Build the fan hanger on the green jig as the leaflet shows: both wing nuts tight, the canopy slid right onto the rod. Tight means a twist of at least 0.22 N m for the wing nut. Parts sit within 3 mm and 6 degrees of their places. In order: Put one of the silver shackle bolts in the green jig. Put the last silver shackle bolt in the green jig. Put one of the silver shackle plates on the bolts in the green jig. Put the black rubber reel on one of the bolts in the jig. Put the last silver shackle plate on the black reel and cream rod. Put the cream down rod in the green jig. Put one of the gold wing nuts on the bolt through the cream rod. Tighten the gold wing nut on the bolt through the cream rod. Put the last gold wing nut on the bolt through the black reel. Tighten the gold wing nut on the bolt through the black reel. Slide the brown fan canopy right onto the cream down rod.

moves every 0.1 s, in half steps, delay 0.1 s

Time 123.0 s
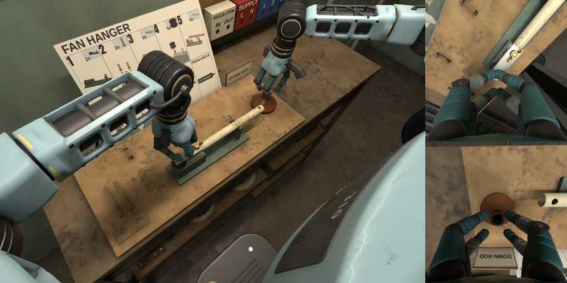C557 R553632383501600501422501438025t519479631i519521631m481521631r481479631e623564357 L486621316500600500600500498000t519504630i519493630m481496630r481507630e445558252

L501500497501334502500
L501500497500334500500
L501500497500334500500e501502502
L501500497500334500500
L501500497500332500500
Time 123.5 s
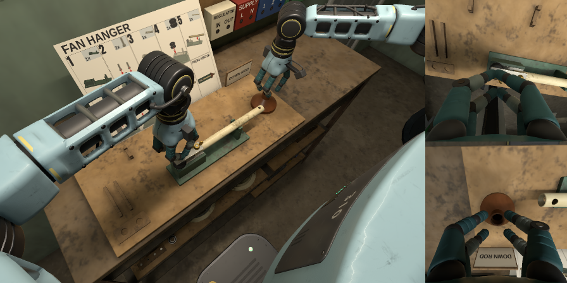C557 R553632383501600501422501438025t519479631i519521631m481521631r481479631e623564357 L486621316500600500547500588000t519504630i519493630m481496630r481507630e445559251

L501498497500332500500
L499498498500334500500
L498500497500334500500
L498504497500334500500e501500502
L500508496500334500500
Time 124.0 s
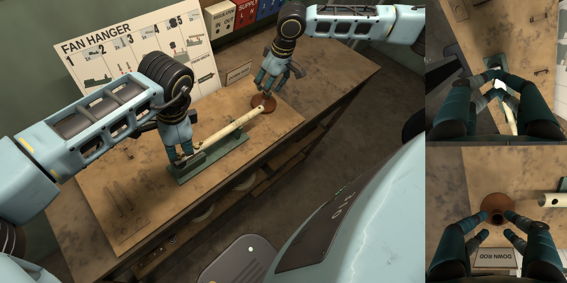C557 R553632383501600501422501438025t519479631i519521631m481521631r481479631e623564357 L486621316500600500443500582000t519504630i519493630m481496630r481507630e445560251

L501514497500334500500
L501520497500350500500
L501522497500430500500
L501522497500524500500
L501516497500600500500
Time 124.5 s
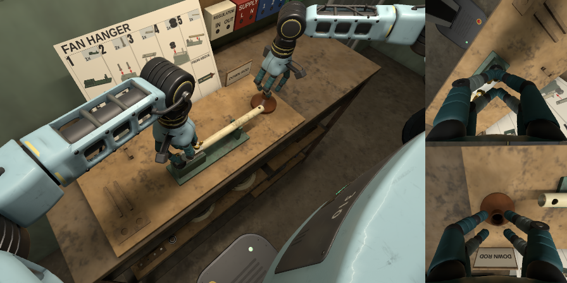C557 R553632383501600501422501438025t519479631i519521631m481521631r481479631e623564357 L486625316500600500403500523000t519504630i519493630m481496630r481507630e445561252

L500510496500640500500
L498504497500654500500
L498500497500660500500
L499500498500662500500
L501500497500662500500
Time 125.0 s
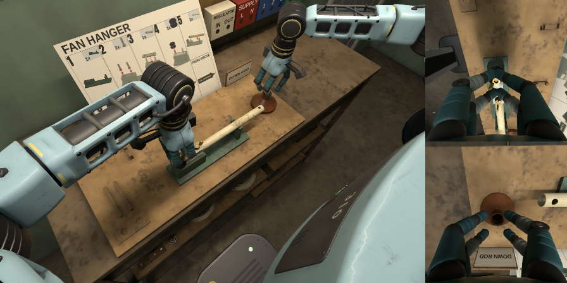C557 R553632383501600501422501438025t519479631i519521631m481521631r481479631e623564357 L486626316500600500464500593000t519504630i519493630m481496630r481507630e446561252

L501500497500662500500e502492503
L501500497502662499500
L501500497502662499500
L501500497502662499500
L500500496500664500500
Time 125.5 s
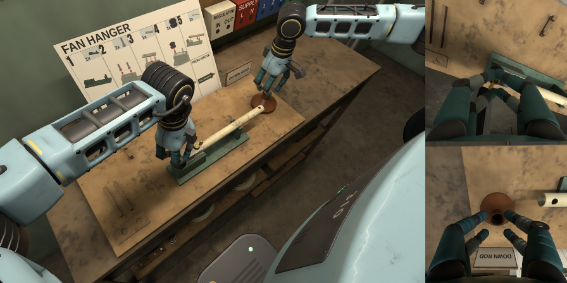C557 R552632383501600501422501438025t519479631i519521631m481521631r481479631e623564357 L486626316500600500565500576000t519504630i519493630m481496630r481507630e446560252

L498500497500664500500
L498500497500664500500
L499498498500646500500
L501490497500566500500
L501482497500474500500e498486501
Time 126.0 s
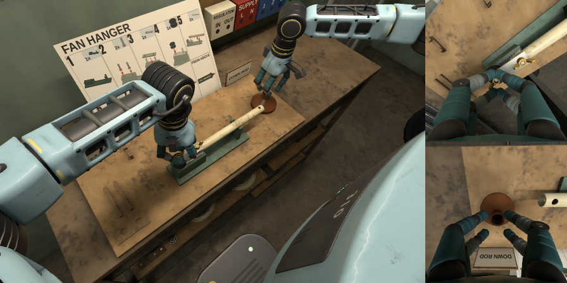C557 R553632383501600501422501438025t519479631i519521631m481521631r481479631e623564357 L486626316500600499599500490000t519504630i519493630m481496630r481507630e446559252

L501476497500398500500
L500474496500358500500t500492496i500514493m500514493r500486493
L499476498500344500500t500490495i500516492m500516491r500484492
L500482496500338500500
L499490498500336500500
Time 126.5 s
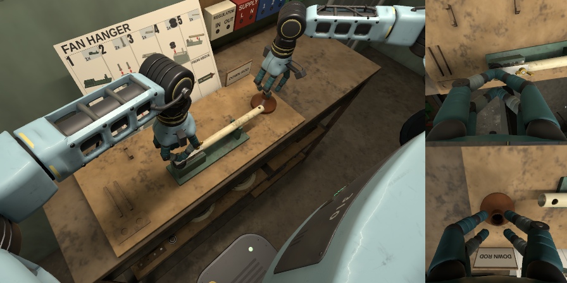C557 R553632383501600501422501438025t519479631i519521631m481521631r481479631e624565357 L486621316500600500576500565000t519504630i519493630m481496630r481507630e445557252

L501494497500336500500
L501498497500336500500
L501498497500336500500
L501500497500336500500
L501500497500336500500
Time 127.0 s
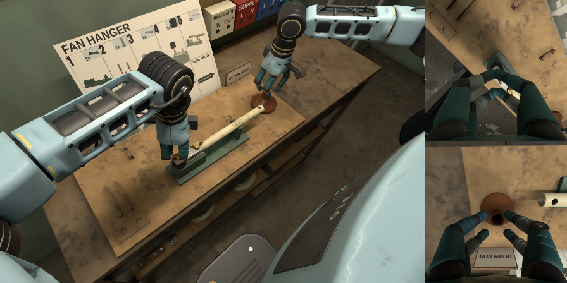C557 R553632383501600501422501438025t519479631i519521631m481521631r481479631e623565357 L486621316500600500477500597000t519504630i519493630m481496630r481507630e445558251

L500500496500336500500
L498500497500336500500
L498504497500336500500e501498502
L499508498500336500500
L501514497500336500500
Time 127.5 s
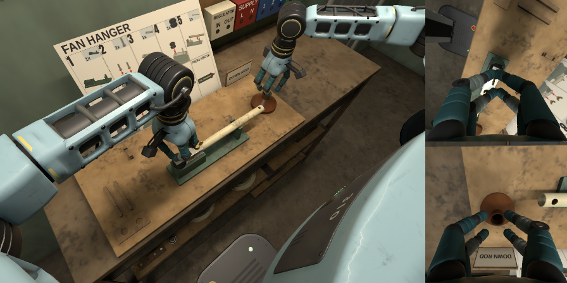C557 R552632383501600501422501438025t519479631i519521631m481521631r481479631e623565357 L486621316500600500403500526000t519504630i519493630m481496630r481507630e445558251

L501520497500352500500
L501522497500432500500
L501522497500526500500
L500516496499602498500
L500510496500642500500
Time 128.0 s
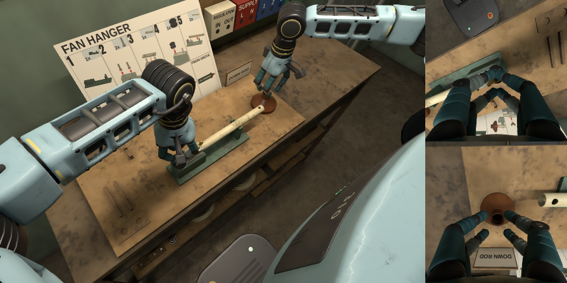C557 R552632383501600501422501438025t519479631i519521631m481521631r481479631e623565357 L486625316500600500400500492000t519504630i519493630m481496630r481507630e446560252

L498504497500656500500
L501502497500662500500
L499502498500664500500e502492503
L501502497500664500500
L498500497500664500500
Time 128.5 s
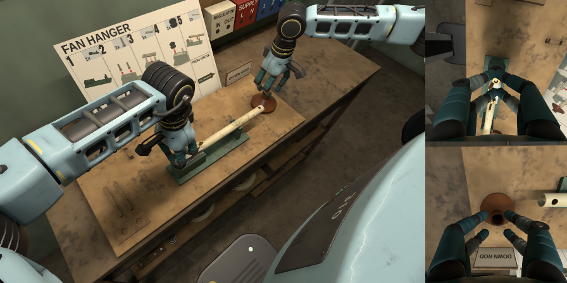C557 R553632383501600501422501438025t519479631i519521631m481521631r481479631e623564357 L486626316500600500443500582000t519504629i519493630m481497630r481507630e446559252

L500500496502664499500
L501500497502664499500
L501500497502664499500
L501500497500664500500
L501500497500664500500
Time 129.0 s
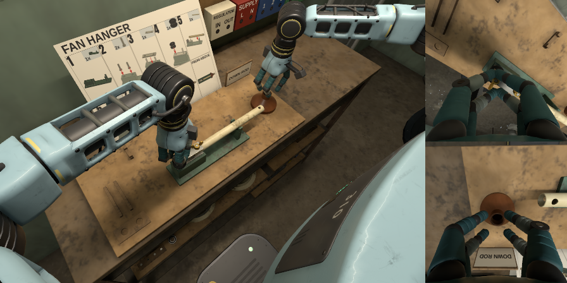C557 R552632383501600501422501438025t519479631i519521631m481521631r481479631e623564357 L486626316500600500546500589000t519504630i519493630m481497630r481507630e446559252

L499500498500664500500
L498500497500664500500
L498500497502664499500
Re497500502 L500500496502656499500e501492502
L501500497500616500500
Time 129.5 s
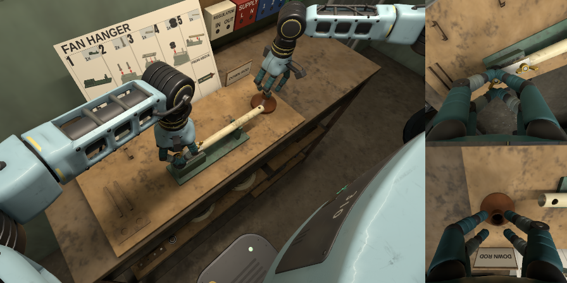C557 R553632383501600501422501438025t519479631i519521631m481521631r481479631e623564357 L486626316500600500600500502000t519504630i519493630m481497630r481507630e446558252

L501500497500570500500
L499500498
Lt500492496i500513493m500513493r500487493
hold
hold
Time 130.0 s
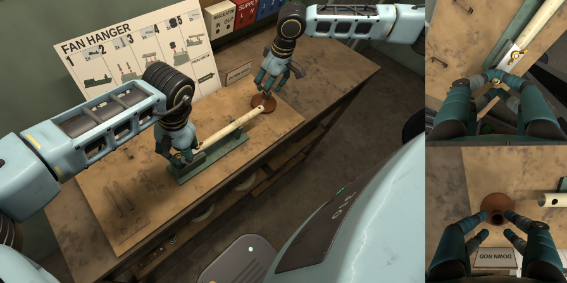C557 R553632383501600501422501438025t519479631i519521631m481521631r481479631e623564357 L486626316500600500596500471000t519504630i519493630m481497630r481507630e446557252

hold
L501492497500452500500t500497499i500506498m500506498r500494498
L501482497500404500500
L501476497500364500500i500507497m500507497r500493497
L500474496500346500500t500494498i500510496m500510496r500490496
L500478496500340500500t500493497i500512495m500511494r500488495
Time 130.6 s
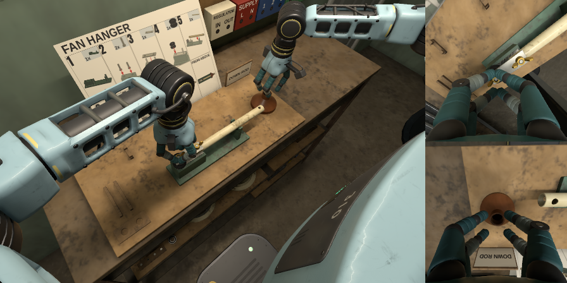C557 R552632383501600501422501438025t519479631i519521631m481521631r481479631e623564357 L486624316500600500598500518000t519504630i519492630m481496630r481508630e446557252

L501482497500336500500t500492496i500514494m500513493r500486494
L499488498500336500500t500490495i500516492m500515491r500484492e501494502
L499494498500336500500t500489494i500517491m500517490r500482491e501496502
L498498497500336500500
L500500496500336500500
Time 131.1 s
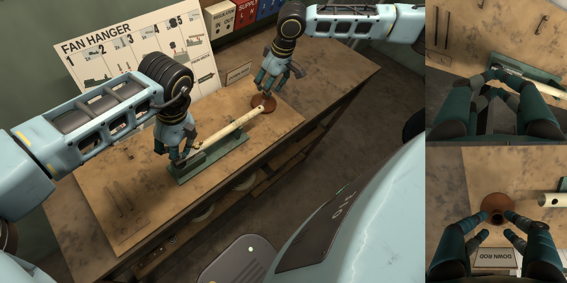C557 R552632383501600501422501438025t519479631i519521631m481521631r481479631e623563357 L486621316501600500531500595000t519504630i519493630m481497630r481507630e445556252

L500500496500336500500r500483491
L501500497498336501500
L501498497498336501500e500498504
L501500497500336500500
L501502497500336500500
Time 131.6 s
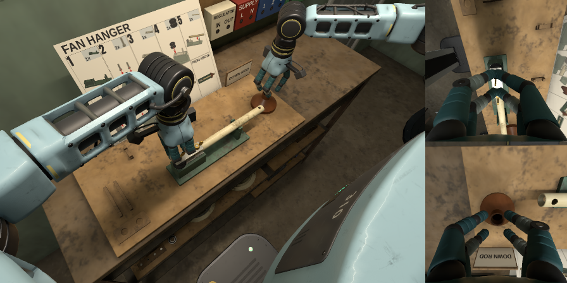C557 R552632383501600501422501438025t519479631i519521631m481521631r481479631e623563357 L486621316500600500430500572000t519503630i519493630m481497630r481507630e445556252

L501508497500336500500
L500514496500336500500e500504504
L499520498500352500500
L499524498500432500500
L501522497500526500500
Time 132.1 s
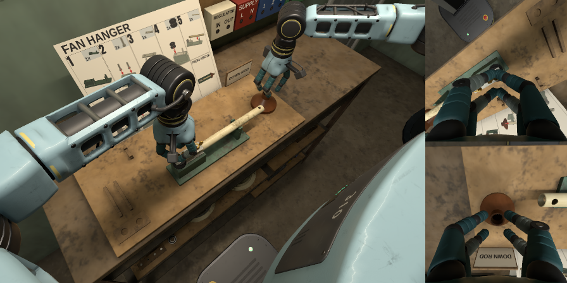C557 R553632383501600501422501438025t519479631i519521631m481521631r481479631e623564357 L486623316500600500403500476000t519503630i519493630m481497630r481507630e446557252

L501516497500602500500
L500510496502642499500
L500504496502656499500
L500500496500662500500
L499500498500662500500
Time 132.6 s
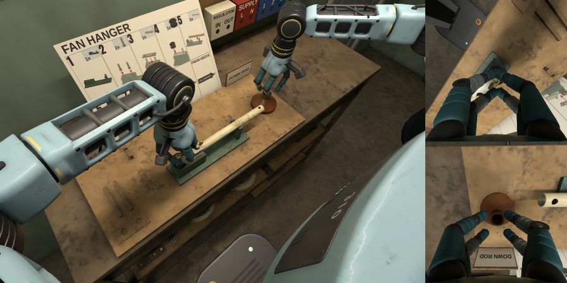C557 R553632383501600501422501438025t519479631i519521631m481521631r481479631e623564357 L486626316500600500409500541000t519503630i519493630m481497630r481507630e446558252

L499500498500664500500e500490504
L499500498500664500500
L501500497500664500500
L501500497500664500500
L501500497502664499500
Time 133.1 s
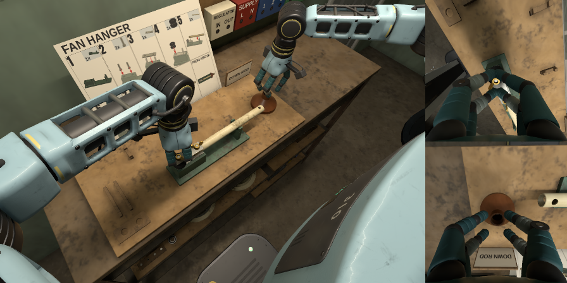C557 R553632383501600501422501438025t519479631i519521631m481521631r481479631e623564357 L486626316500600500494500600000t519503630i519493630m481497630r481507630e446557253

L499500498502664499500
L498500497502664499500
L498500497500664500500
L500500496500664500500
L501500497500664500500e499494503
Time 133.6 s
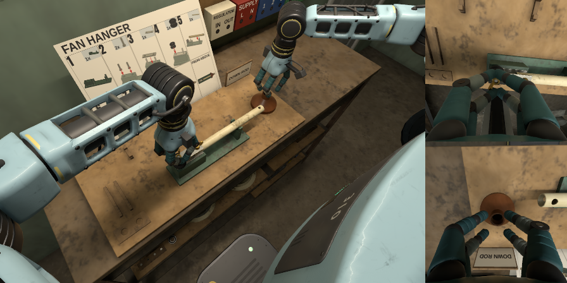C557 R553632383501600501422501438025t519479631i519521631m481521631r481479631e623564357 L486626316500600500585500552000t519503630i519493630m481497630r481507630e446558252

L501498497502650499500
L501490497502570499500
L501482497500476500500
L499476498500398500500
L499474498500358500500
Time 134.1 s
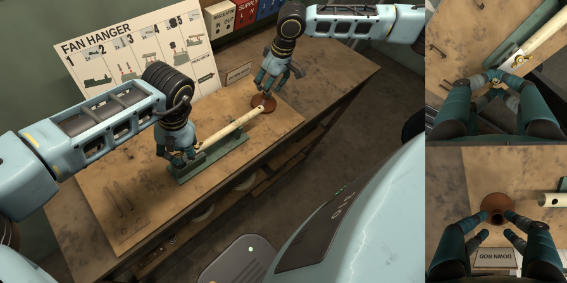C557 R552632383501600501422501438025t519479631i519521631m481521631r481479631e623564357 L486625316500600500600500501000t519503630i519493630m481497630r481507630e446556252

L499478498500342500500
L500482496500338500500e499490498
Re498504501 L500490496500336500500e498492501
L500494496500336500500e500494500
L501498497500336500500
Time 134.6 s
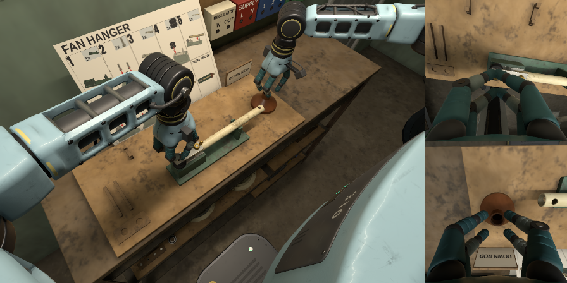C557 R552632383501600501422501438025t519479631i519521631m481521631r481479631e623564357 L486621316500600500551500586000t519503630i519493630m481497630r481507630e446555252

L501498497500336500500
L501498497500336500500
L500500496500336500500e501498502
L500500496500336500500
L499500498500336500500
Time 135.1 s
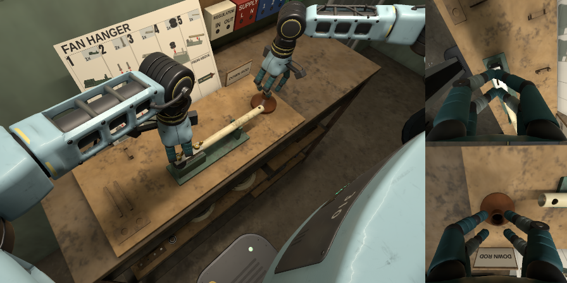C557 R553632383501600501422501438025t519479631i519521631m481521631r481479631e623564357 L486621316500600500447500585000t519503630i519493630m481497630r481507630e445555252

L499502498500336500500
L499506498500336500500
L501514497500336500500e502504503
L501522497500352500500e503502505
L501524497500432500500e503504505
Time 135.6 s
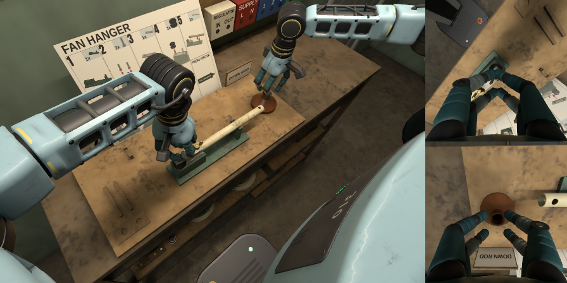C557 R552632383501600501422501438025t519479631i519521631m481521631r481479631e623564357 L486623316500600500400500493000t519503630i519493630m481497630r481507630e446555252

L501522497500526500500
L500516496500602500500
L500508496500642500500
L498504497500656500500
L501500497500662500500
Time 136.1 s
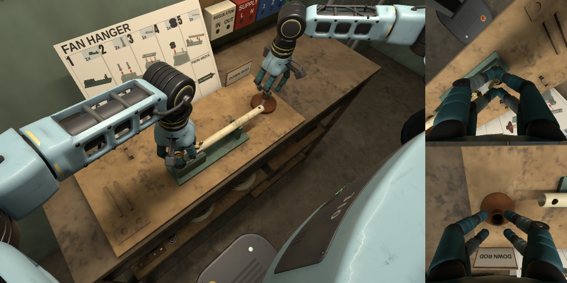C557 R553632383501600501422501438025t519479631i519521631m481521631r481479631e623565357 L486626316499600500402500521000t519503630i519493630m481497630r481507630e446556253

L501500497500664500500
L501500497500664500500
L499500498500664500500e500498500
L499500498500664500500
L498500497500664500500
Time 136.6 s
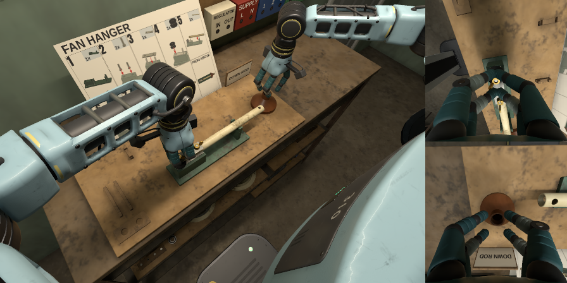C557 R552632383501600501422501438025t519479631i519521631m481521631r481479631e623564357 L486626316500600500472500596000t519503630i519493630m481497630r481507630e446556253

L500500496500664500500
L500500496500664500500
L501500497500664500500
L499500498500664500500e500498500
L499500498500664500500
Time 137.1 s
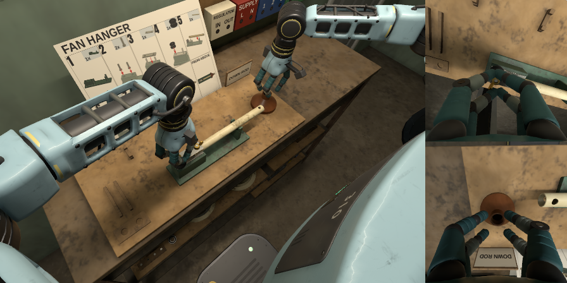C557 R552632383501600501422501438025t519479631i519521631m481521631r481479631e623564357 L486626316500600500572500570000t519503630i519493630m481497630r481507630e446556253

L499500498500664500500
L501500497500656500500
L501500497499616498500
L501500497499570498500
hold
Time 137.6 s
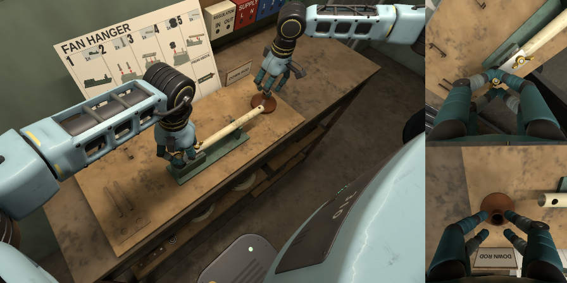C557 R552632383501600501422501438025t519479631i519521631m481521631r481479631e623564357 L486626316500600500598500480000t519503630i519493630m481497630r481507630e446556253

hold
hold
hold
hold
L498492497500452500500t500495498i500510496m500509496r500490496
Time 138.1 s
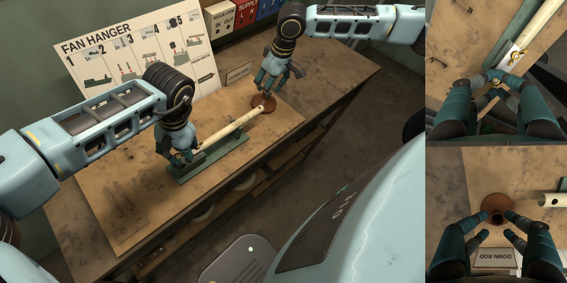C557 R553632383501600501422501438025t519479631i519521631m481521631r481479631e623564357 L486626316500600499596500472000t519503630i519493630m481497630r481507630e446556253

Re497500502 L498484497500404500500t500497499i500507497m500506497r500493497e499488498
L498476497501364502500t500496498i500508496m500508496r500492496
L501474497501346502500t500494497i500510495m500510495r500490495
L501476497500340500500t500492496i500512494m500512494r500488494
L501482497500338500500t500491496i500514493m500514493r500486493
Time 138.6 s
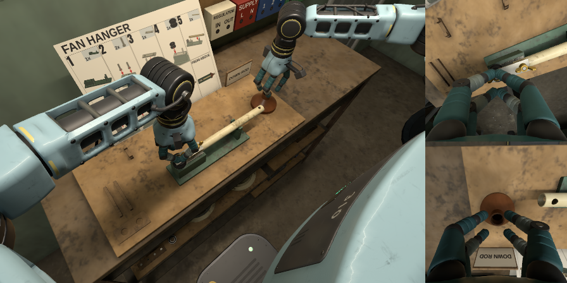C557 R553632383501600501422501438025t519479631i519521631m481521631r481479631e623564357 L486623316500600500588500548000t519504630i519493630m481496630r481508630e446554252

L498490497500336500500t500490495i500516492m500516491r500484492
L498494497500336500500t500489494i500517491m500517490r500482491
L501498497500336500500e500494500
L501498497500336500500
L501500497500336500500r500483491
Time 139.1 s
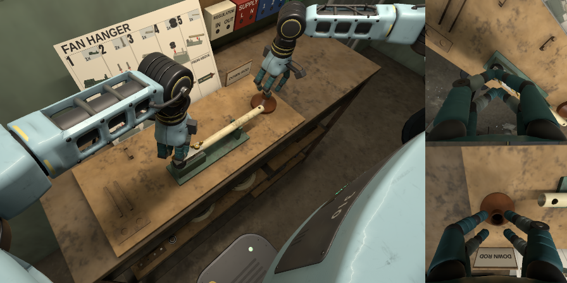C557 R552632383501600501422501438025t519479631i519521631m481521631r481479631e623564357 L486621316500600500499500600000t519503630i519493630m481497630r481507630e446553252

L501500497500336500500
L501500497500336500500
L500500496500336500500e501496502
Re500506500 L498502497500336500500
L498508497500336500500e502498503
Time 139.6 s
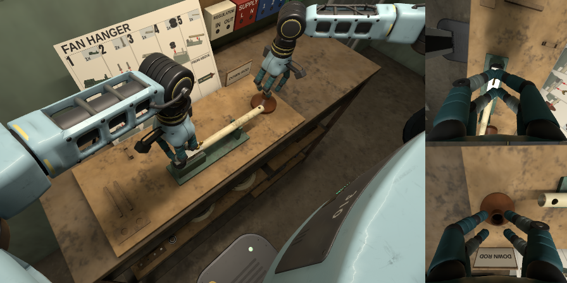C557 R552632383501600501422501438025t519479631i519521631m481521631r481479631e623563357 L486622316500600500411500546000t519503630i519493630m481497630r481507630e446553252

L499514498500336500500e502504503
L501520497500352500500e504504507
L501524497500432500500e504506507
L501522497500526500500
L501514497500602500500
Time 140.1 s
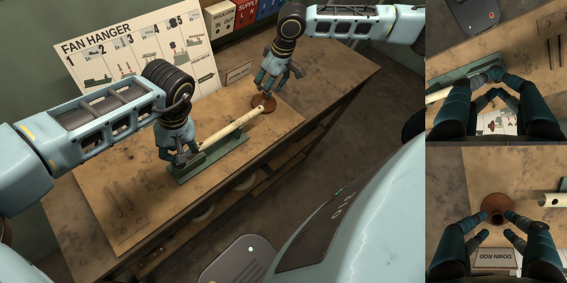C557 R553632383501600501422501438025t519479631i519521631m481521631r481479631e623564357 L486625316500600500403500477000t519503630i519493630m481497630r481507630e446553253

L500508496500640500500
L500504496500656500500
L500502496500662500500
L501500497500664500500
L499500498500664500500
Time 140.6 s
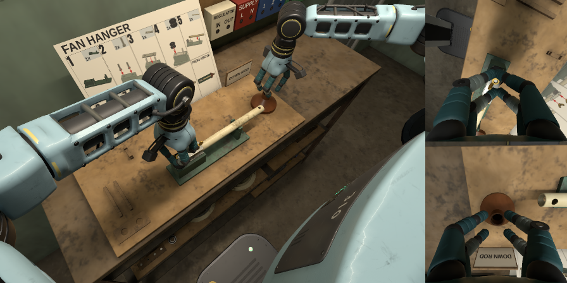C557 R553632383501600501422501438025t519479631i519521631m481521631r481479631e623564357 L486626316500600500427500568000t519503630i519493630m481497630r481507630e446555253

L499500498500664500500
L498500497500664500500e500498500
L498500497500664500500
L498500497500664500500
L500500496502664499500
